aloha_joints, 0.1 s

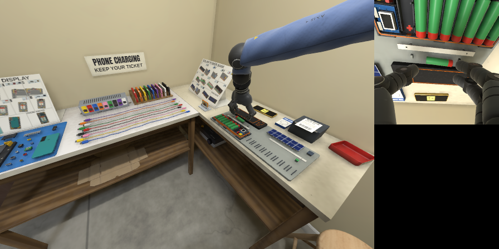R joints 125 11 -121 98 -72 8 116, 853 -25 70, 36 -20 -91, 56 83 3, 69, tips 0 -47 177, 15 46 178, -15 45 178. Torso joints 444. Camera 137 31 474, 74 31 -60, 38 -92 0
[2.173, 0.192, -2.119, 1.703, -1.250, 0.137, 2.022, 0.45, 0.000, -0.047, 0.177, 0.015, 0.046, 0.178, -0.015, 0.045, 0.178, 0.444]

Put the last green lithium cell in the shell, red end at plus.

[2.171, 0.127, -2.163, 1.656, -1.285, 0.120, 2.224, 0.45, 0.000, -0.047, 0.177, 0.015, 0.045, 0.178, -0.015, 0.045, 0.178, 0.445]
